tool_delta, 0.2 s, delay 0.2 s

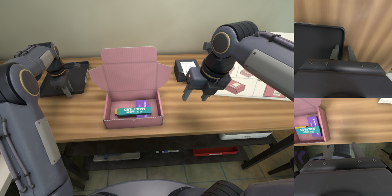R 165 368 327, -10 99 14, 99 9 7, 60. L -389 520 493, 0 100 0, 14 0 -99, 26. Base. Camera 540, 0 75 66, 100 0 0

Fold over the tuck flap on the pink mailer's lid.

R500500500 L499507449500503500540 B500500500
